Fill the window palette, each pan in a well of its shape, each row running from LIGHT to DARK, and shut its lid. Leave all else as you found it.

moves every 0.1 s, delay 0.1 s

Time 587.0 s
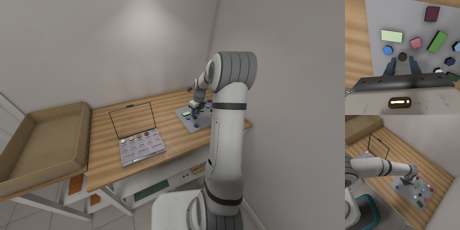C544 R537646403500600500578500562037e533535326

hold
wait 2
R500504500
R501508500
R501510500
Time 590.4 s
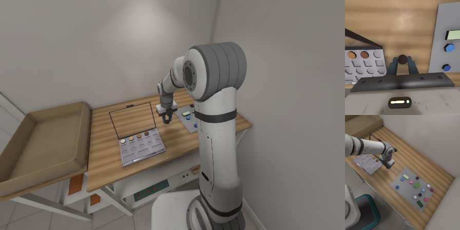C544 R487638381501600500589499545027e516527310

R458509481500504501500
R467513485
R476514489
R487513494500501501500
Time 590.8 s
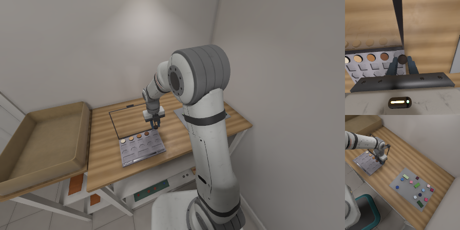C544 R471643374501600500591499540027e509528309

R494510497
hold
R500501500
hold
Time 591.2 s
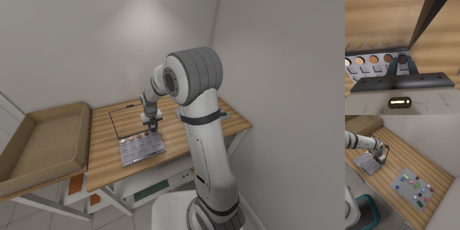C544 R469646373500600500592500540027e506530310

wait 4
R500503500
R500506500
R500507500
R500505500
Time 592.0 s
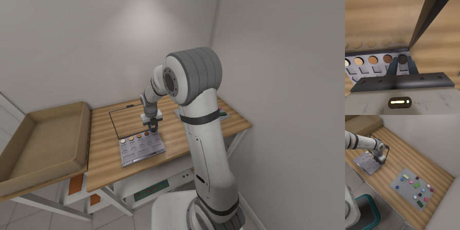C544 R469647373500600500592500540027e506530311

R500504500
R500505500
R500504500
R500503499
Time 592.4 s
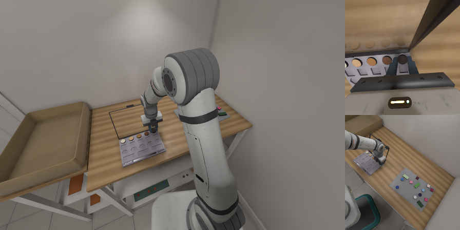C544 R469649373500600500592500540027e505531312

hold
hold
R501500500
hold
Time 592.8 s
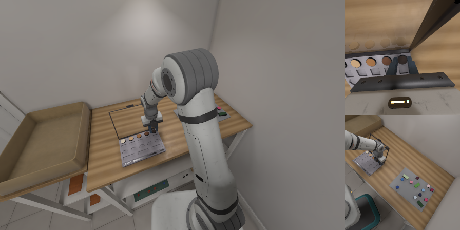C544 R469650373500600500592500540027e505531312

hold
R500500500
R500500500500500500510
R500500500500500500507
hold
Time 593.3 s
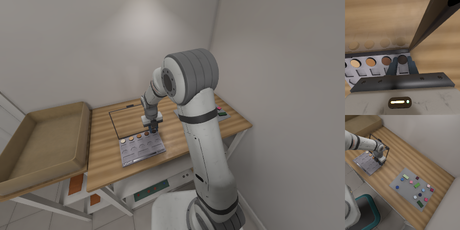C544 R469650373500600500592500540031e505531312

hold
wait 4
R500492500
R503485501
R515479505500504500500
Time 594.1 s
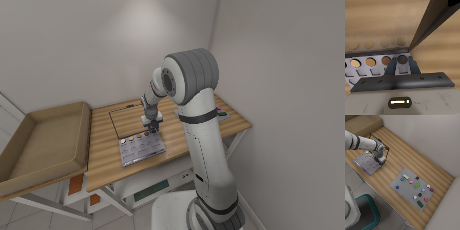C544 R469649373500600500592500540034e505531312

R530479511500509500503
R544481516500513500500
R551485519500516500500
R553490524500518500500
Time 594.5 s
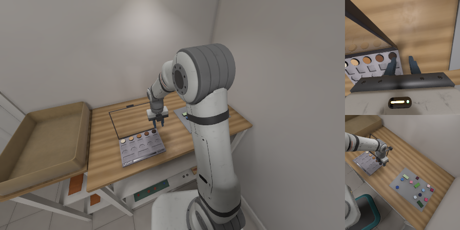C544 R480641377500600500595500530037e512528309

R552493528500518499500
R549495533499518499500
R547497536500519499500
R545499539500519500500
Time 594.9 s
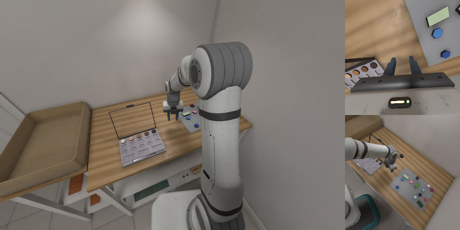C544 R500638388500600500600500505037e520528313

R543500541500519500500
R541501543500520500500
R540502544500520499500
R539502544501519499500
